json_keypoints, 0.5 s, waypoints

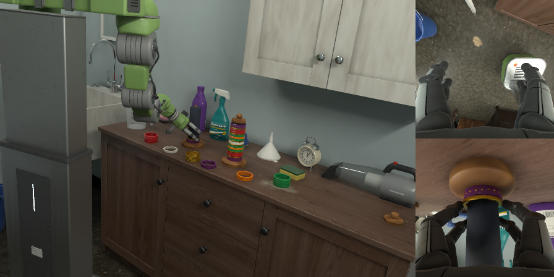R 705 -151 60, 61 -46 -65, 61 79 0, 67, tips 18 -45 147, 18 38 147, -18 31 146, -18 -31 146. L 364 478 59, 0 0 -100, 0 -100 0, 126, tips 18 74 147, 18 -74 147, -18 -74 147, -18 74 147. Base. Camera -987 -876 646, 89 34 -31, 39 -92 9
{"right": {"points": [631.9, -95.8, 137.3, 678.4, -185.8, 59.7, 731.2, -116.9, 60.0], "thumb": [18.4, -44.8, 147.0], "index": [18.4, 38.1, 146.9], "middle": [-18.4, 31.0, 146.2], "ring": [-18.4, -30.8, 146.2]}, "left": {"points": [364.4, 478.3, 178.6, 364.3, 405.3, 58.6, 364.4, 551.4, 58.6], "thumb": [18.4, 74.0, 146.6], "index": [18.4, -74.1, 146.5], "middle": [-18.4, -74.1, 146.5], "ring": [-18.4, 74.1, 146.5]}, "base": [0.0, 0.0, 0.000]}

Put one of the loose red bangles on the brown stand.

{"right": {"points": [596.8, -74.5, 147.8, 636.7, -174.3, 70.2, 703.9, -84.1, 70.4], "thumb": [18.4, -59.2, 147.1], "index": [18.4, 53.8, 146.9], "middle": [-18.4, 53.6, 147.2], "ring": [-18.4, -54.7, 146.7]}, "left": {"points": [364.2, 478.2, 178.6, 364.1, 405.3, 58.6, 364.2, 551.4, 58.7]}, "base": [-0.1, -0.2, 0.000]}
